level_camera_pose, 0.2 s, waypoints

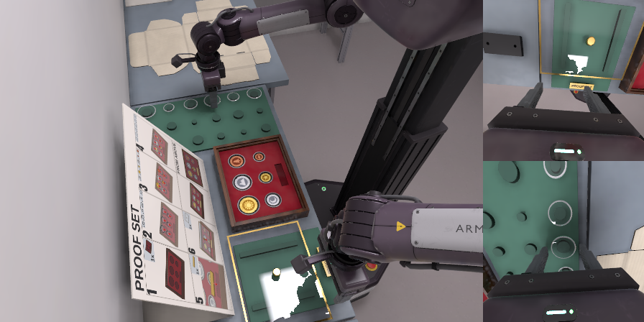R -99 786 814, 0 100 0, -22 0 97, 62. L 174 723 234, 0 100 0, -23 0 97, 81. Base. Camera 822, -1 81 58, 100 1 0
R475697453500600500478500597062 L543681309500600500477500597081 B500500500

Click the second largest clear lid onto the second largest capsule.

R475698453500600500478500597062
